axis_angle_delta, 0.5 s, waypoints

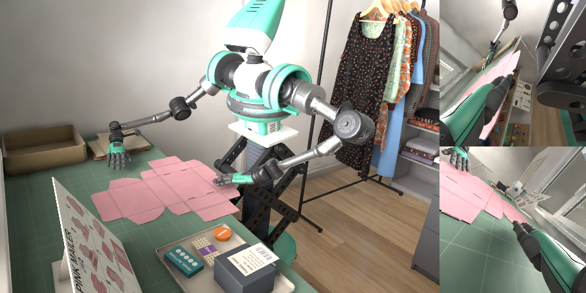R 549 -280 737, 10 36 -93, 27 89 37, 30, tips 55 104 74, 26 143 97, 5 153 102, -18 144 97, -40 123 85. L 214 143 732, 13 -22 -97, -43 86 -26, 28, tips 55 -104 74, 27 -143 97, 4 -151 106, -17 -145 97, -39 -121 88. Base. Camera 942 1075 1440, -52 -76 -39, -83 55 3

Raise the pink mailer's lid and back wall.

right position: 1.6 3.7 -1.4; rotation: 0.20 -0.30 0.93 1.6; thumb: 0.0 0.0 0.0; index: 0.0 0.0 0.0; middle: 0.0 0.0 0.0; ring: 0.0 0.0 0.1; little: 0.0 0.0 0.0
left position: -0.3 0.4 -3.2; rotation: -0.92 0.39 0.07 0.1; gripper: 2.8; thumb: -0.1 0.0 0.0; index: 0.0 0.0 -0.1; middle: 0.0 -0.3 -0.4; ring: 0.0 0.1 0.0; little: 0.0 -0.2 -0.3
